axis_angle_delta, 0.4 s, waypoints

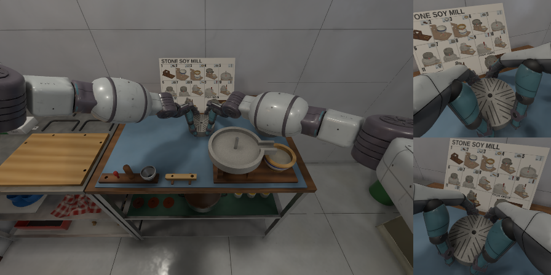R 876 -2 41, -3 42 -91, 100 1 -3, 119, tips 18 -8 153, 31 136 149, 5 129 154. L 878 55 39, -1 -41 -91, -100 1 1, 119, tips 19 12 152, 30 -134 150, 6 -127 155. Base. Head 0 46. Camera 200 0 635, 70 0 -72, 0 -100 0

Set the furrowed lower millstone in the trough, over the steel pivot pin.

right position: 0.0 0.8 0.2; rotation: 0.37 -0.20 -0.91 0.3; gripper: 10.6; thumb: 0.8 3.0 0.4; index: -0.1 -2.0 0.5; middle: 0.1 -1.2 0.1
left position: 0.0 -0.8 0.2; rotation: -0.10 -0.10 0.99 0.3; gripper: 10.7; thumb: 0.6 -3.1 0.4; index: -0.2 2.0 0.5; middle: 0.0 1.3 0.1
base: 0.0 0.0 0.0
